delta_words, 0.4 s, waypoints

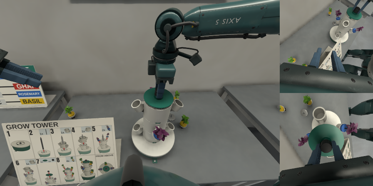R 69 257 303, -1 100 0, -1 0 -100, 31. L -307 182 269, 58 74 33, 50 -1 -87, 30. Base. Camera 626, 0 66 75, 100 0 0

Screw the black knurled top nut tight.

R right 1 up 1 away 2 open 14 L away 1 B500500500
